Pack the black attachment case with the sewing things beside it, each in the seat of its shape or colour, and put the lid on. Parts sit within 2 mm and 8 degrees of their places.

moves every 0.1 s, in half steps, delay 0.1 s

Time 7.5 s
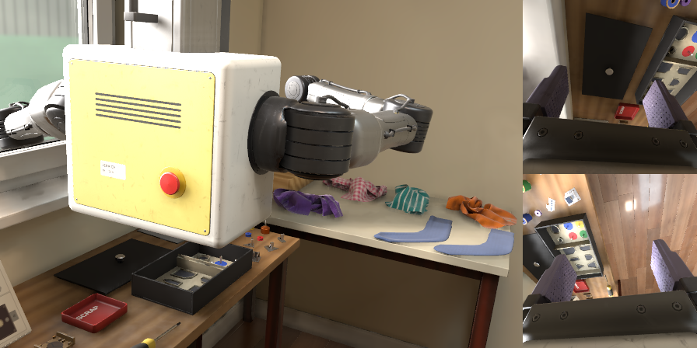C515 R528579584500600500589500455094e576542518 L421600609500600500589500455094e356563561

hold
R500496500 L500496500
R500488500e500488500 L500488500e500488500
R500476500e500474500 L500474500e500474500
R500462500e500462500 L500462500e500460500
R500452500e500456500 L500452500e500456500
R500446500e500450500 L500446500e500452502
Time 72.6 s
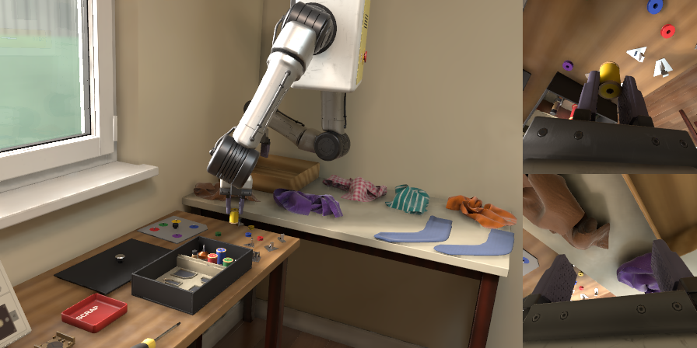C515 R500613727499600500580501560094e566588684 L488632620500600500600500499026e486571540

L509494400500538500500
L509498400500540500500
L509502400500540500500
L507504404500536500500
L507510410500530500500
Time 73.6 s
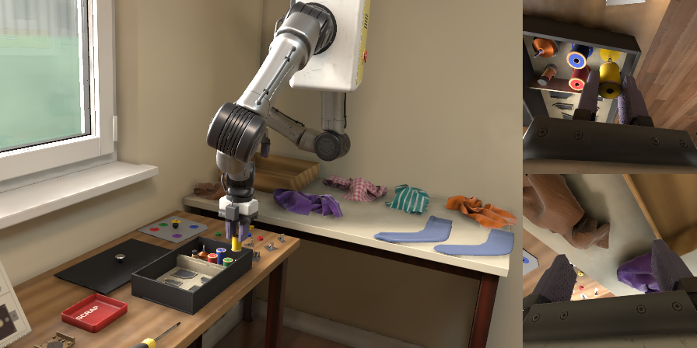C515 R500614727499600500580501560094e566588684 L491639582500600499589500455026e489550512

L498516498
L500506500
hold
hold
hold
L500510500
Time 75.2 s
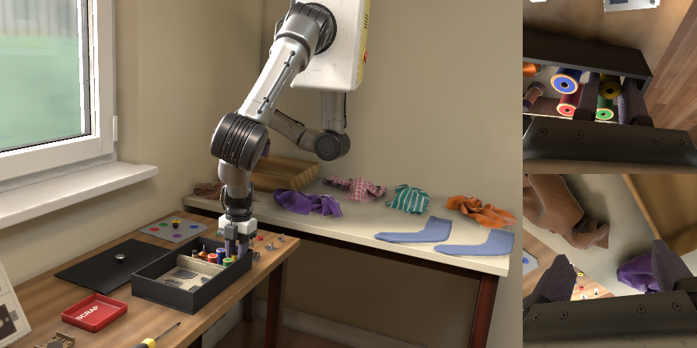C515 R500614727499600500580501560094e566588684 L491650582501600500589500455026e491555516

L498500500500500500510
L498500500500500500505
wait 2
L500498500
L500486500
L500472500
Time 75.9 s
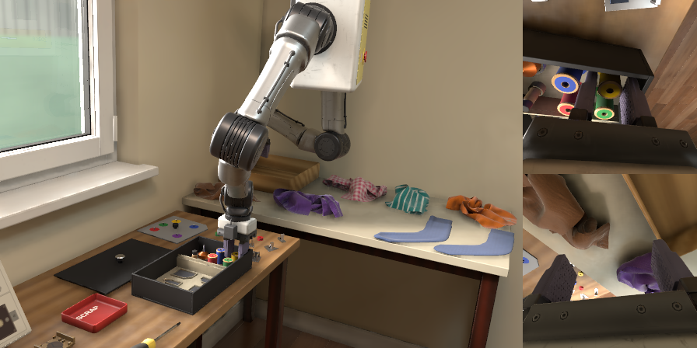C515 R500613727499600500580501560094e566588684 L491649582501600500589500455031e490555516

L502458500
L504454504e491480487
L515464519500502502500
L523480538500504502500
L540492557500510500500
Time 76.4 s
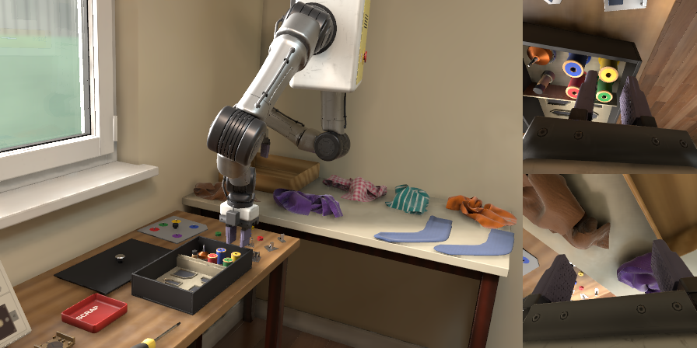C515 R500614727499600500580501560094e566588684 L493640585500600500589500454031e489553515

L547498570500518500500
L554500580500524500500
L560500587500526500500
L561502591500528500500
L560508589500528500500
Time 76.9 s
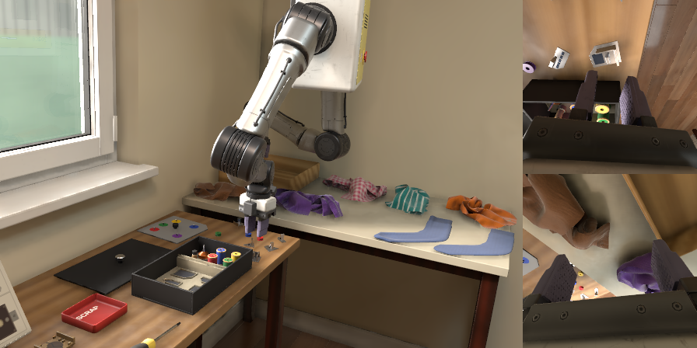C515 R500613727499600500580501560094e566588684 L507640605500600500578500437031e491567530

L556518582500526500500e504552587
L551528574500524500500
L534538555500518500500
L524544534500512498500
L511536513
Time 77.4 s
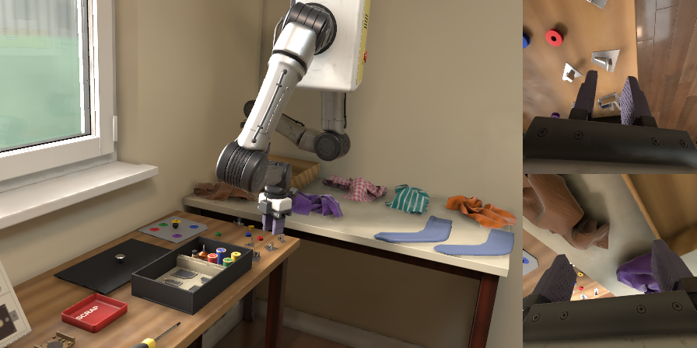C515 R500613727500600500580501560094e566588684 L518648622500600500565500424031e493577548

L504524502500502500500
L500512500
L500504500
hold
hold
L500514500
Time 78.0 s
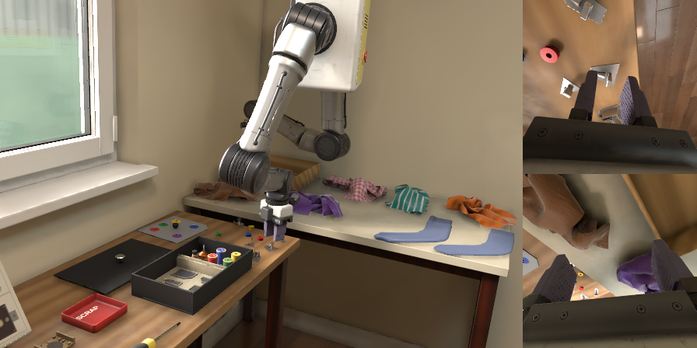C515 R500613727499600500580501560094e566588684 L519651622500600500564500423031e494578549

L500528500500500500485
L500530500
L500524500
hold
hold
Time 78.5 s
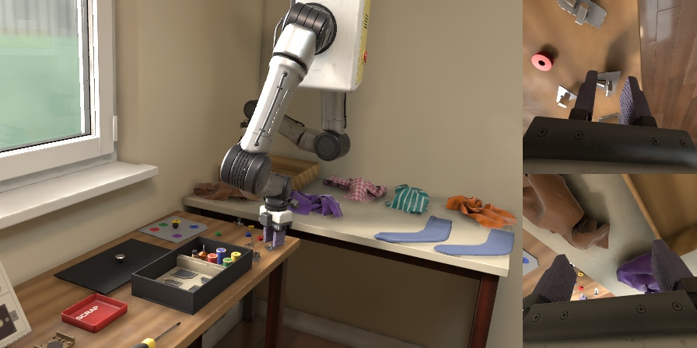C515 R500613727499600500580501560094e566588684 L518657622500600500564500423031e495579550

L500500500
hold
L500500500500500500471
hold
hold
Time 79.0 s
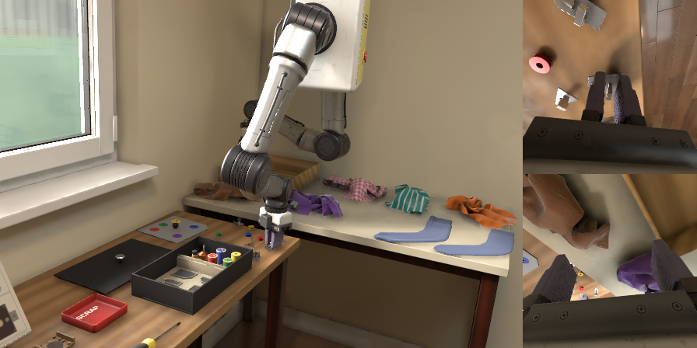C515 R500613727499600500580501560094e566588684 L519657622500600500564500423006e495579550

hold
hold
L500492500
L500478498
L496456494
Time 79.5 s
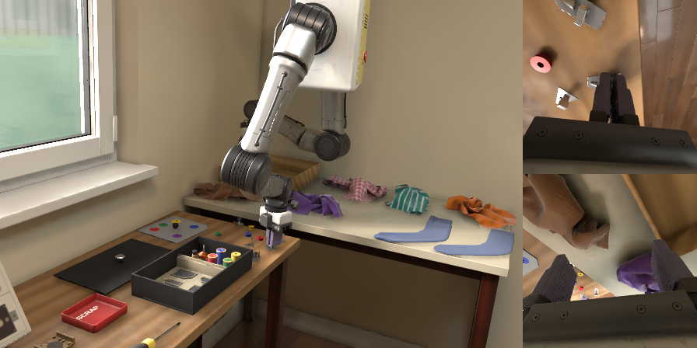C515 R500613727499600500580501560094e566588684 L519655622500600500564500423005e495579550

L491438485500498500500
L480432468500494500500
L470436452500492500500
L459448433500490500500
L450460420500488500500
